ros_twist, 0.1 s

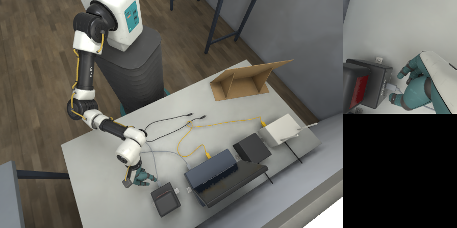R 487 -568 909, 75 11 -66, -45 -65 -62, 20, tips 14 23 126, 14 72 127, 7 44 75, -10 40 66, -22 39 59. Base. Camera 560 -522 1682, -18 34 -92, 88 48 1

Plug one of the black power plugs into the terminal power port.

twist: {linear: {x: 0.000, y: 0.000, z: 0.000}, angular: {x: 0.00, y: 0.00, z: 0.00}}
gripper: {position: 0.065}
thumb: {thumb_x: 0.004, thumb_y: -0.086, thumb_z: -0.020}
index: {index_x: 0.006, index_y: 0.070, index_z: -0.015}
middle: {middle_x: 0.000, middle_y: 0.000, middle_z: 0.000}
ring: {ring_x: 0.000, ring_y: 0.000, ring_z: 0.000}
little: {little_x: 0.000, little_y: 0.000, little_z: 0.000}
cmd_vel: {linear: {x: 0.000, y: 0.000}, angular: {z: 0.00}}
